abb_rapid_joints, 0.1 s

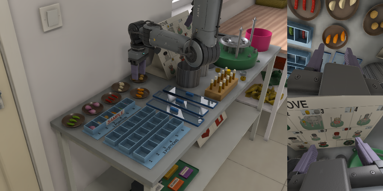R joints 6 64 -40 133 -53 -64 110, 350 -278 256, 48 -7 -87, 8 -99 12, 94. L joints -7 3 -19 98 11 -90 14, 372 150 111, 0 1 -100, 10 -99 -1, 51. Torso joints 628. Base. Camera -356 1075 739, 51 -67 -53, -80 -60 0
T_ROB_R: MoveAbsJ [5.6,63.6,-40.1,133.3,-53.0,-63.9,109.7], vmax, fine, tool0;
T_ROB_R: g_MoveTo 94.0;
T_ROB_L: MoveAbsJ [-7.2,2.9,-19.0,97.7,11.2,-90.1,13.7], vmax, fine, tool0;
T_ROB_L: g_MoveTo 50.9;
Set_torso [627.8];
Set_base [0.0,0.0,0.0];

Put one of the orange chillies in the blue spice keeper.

T_ROB_R: MoveAbsJ [5.6,63.7,-40.1,133.3,-53.0,-63.8,109.6], vmax, fine, tool0;
T_ROB_L: MoveAbsJ [-6.9,1.4,-17.9,93.0,10.7,-86.3,13.0], vmax, fine, tool0;
T_ROB_L: g_MoveTo 15.9;
Set_base [-0.1,-0.1,0.0];
